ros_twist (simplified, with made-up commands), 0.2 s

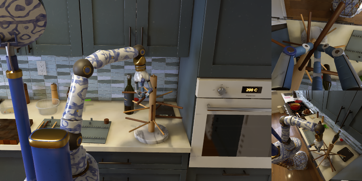R 364 -339 322, -5 -14 -99, 38 91 -15, 6, tips 0 -18 147, 7 5 147, -5 5 147. Base. Camera -969 -372 906, 92 5 -38, 6 -100 1

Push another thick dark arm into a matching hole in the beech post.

twist: {linear: {x: 0.032, y: -0.018, z: 0.004}, angular: {x: -0.04, y: -0.02, z: 0.04}}
gripper: {position: 0.000}
thumb: {thumb_x: 0.000, thumb_y: 0.023, thumb_z: -0.012}
index: {index_x: -0.023, index_y: -0.010, index_z: -0.014}
middle: {middle_x: 0.018, middle_y: -0.009, middle_z: -0.016}
cmd_vel: {linear: {x: 0.000, y: 0.000}, angular: {z: 0.00}}
